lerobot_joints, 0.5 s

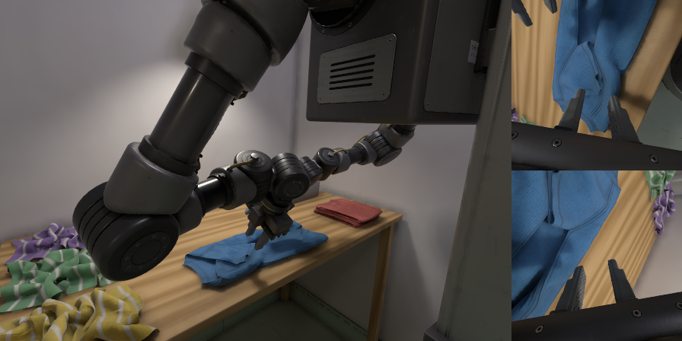R joints 43 16 -91 100 -11 -46 -40, 444 89 93, 44 59 -68, 22 67 71, 33. L joints 12 34 -67 133 -33 -100 21, 304 165 95, 50 6 -87, -86 -12 -50, 33. Torso joints 884. Base. Camera -194 462 391, 84 -50 -21, -51 -86 2
{"right_j1.pos": 43.2, "right_j2.pos": 16.1, "right_j3.pos": -91.4, "right_j4.pos": 99.6, "right_j5.pos": -10.8, "right_j6.pos": -46.5, "right_j7.pos": -40.5, "right_grip.pos": 30, "left_j1.pos": 12.0, "left_j2.pos": 33.9, "left_j3.pos": -67.0, "left_j4.pos": 132.6, "left_j5.pos": -33.1, "left_j6.pos": -100.1, "left_j7.pos": 20.8, "left_grip.pos": 30, "t1.pos": 884.2, "forward.pos": 0.0, "left.pos": 0.0, "turn_left.pos": 0.0}

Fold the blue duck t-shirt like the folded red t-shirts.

{"right_j1.pos": 65.9, "right_j2.pos": 12.5, "right_j3.pos": -110.1, "right_j4.pos": 88.6, "right_j5.pos": -35.9, "right_j6.pos": -13.9, "right_j7.pos": -31.7, "right_grip.pos": 30, "left_j1.pos": 12.0, "left_j2.pos": 33.9, "left_j3.pos": -67.1, "left_j4.pos": 132.5, "left_j5.pos": -33.4, "left_j6.pos": -100.0, "left_j7.pos": 21.2, "left_grip.pos": 30, "t1.pos": 885.1, "forward.pos": 0.0, "left.pos": 0.0, "turn_left.pos": 0.0}
